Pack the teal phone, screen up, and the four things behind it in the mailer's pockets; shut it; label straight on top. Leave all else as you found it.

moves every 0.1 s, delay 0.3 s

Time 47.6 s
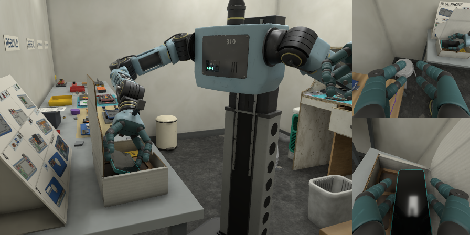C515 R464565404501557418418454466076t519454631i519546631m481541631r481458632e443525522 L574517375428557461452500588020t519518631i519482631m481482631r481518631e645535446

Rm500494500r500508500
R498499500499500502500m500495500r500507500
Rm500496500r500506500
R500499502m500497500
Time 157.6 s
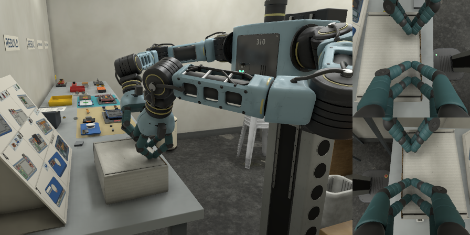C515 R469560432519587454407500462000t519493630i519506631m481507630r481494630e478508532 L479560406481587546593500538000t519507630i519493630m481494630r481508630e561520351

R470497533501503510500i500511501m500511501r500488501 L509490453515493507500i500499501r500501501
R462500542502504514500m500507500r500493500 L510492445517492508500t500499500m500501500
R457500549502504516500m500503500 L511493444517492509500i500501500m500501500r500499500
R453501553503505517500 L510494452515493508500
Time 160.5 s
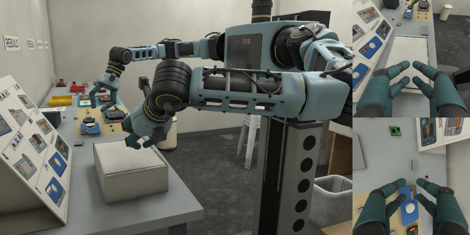C515 R422555496465586463413455478020t519482631i519518631m481518631r481482631e489503577 L475551395465564568589500546004t519510631i519490631m481490631r481510631e571518356

hold
hold
hold
hold
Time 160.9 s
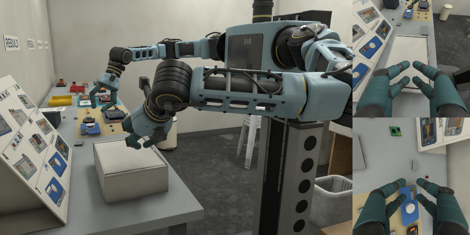C515 R421555498465586462413455478020t519482631i519518631m481518631r481482631e490503577 L475551396465565568589500546004t519510631i519490631m481490631r481510631e571518356

hold
R496500507500501502500
R490500514501501505500
R479500526501502508500
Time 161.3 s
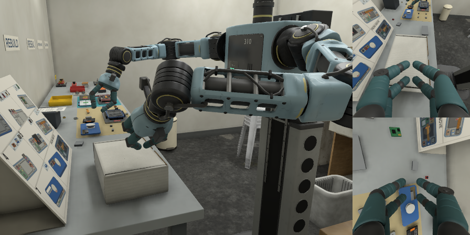C515 R422555497465586462413455478020t519482631i519518631m481518631r481482631e490503577 L475551396465565568589500546004t519510631i519490631m481490631r481510631e571518356

R470501537502503512500
R463501547503504515500
R459502552503505516500
R457501555503505517500
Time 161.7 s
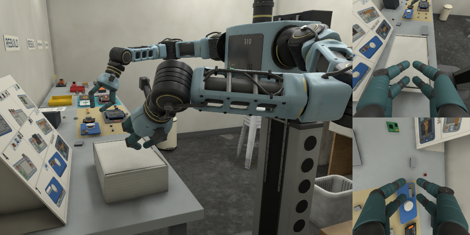C515 R418555502460584463415451479020t519482631i519518631m481518631r481482631e491504579 L475551396465565568589500546004t519510631i519490631m481490631r481510631e571518356

R456502555503505518500
R455502556503505518500
R455502555503505518500
R457501554503505518500e498501499
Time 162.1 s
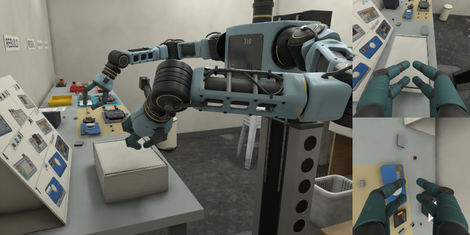C515 R404556517446577468424438481020t519482631i519518631m481518631r481482631e495505582 L475551396465565568589500546004t519510631i519490631m481490631r481510631e571518356

R460501550503505517500e497503497
R468501541503504514500
R476500531502503510500
R486500519
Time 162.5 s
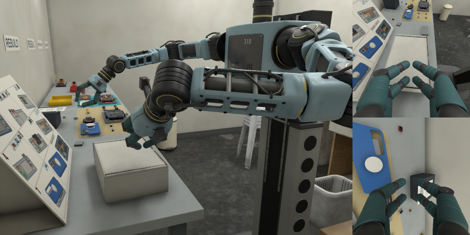C515 R390556534431567473435426483020t519482631i519518631m481518631r481482631e495505583 L475551396465565568589500546004t519510631i519490631m481490631r481510631e571518356

R493499509501501504500
R498499503
hold
hold
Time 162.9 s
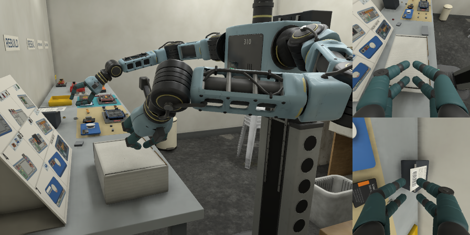C515 R382557543424560476443420483020t519482631i519518631m481518631r481482631e495506582 L475551396465565568589500546004t519510631i519490631m481490631r481510631e571518356

hold
hold
hold
hold
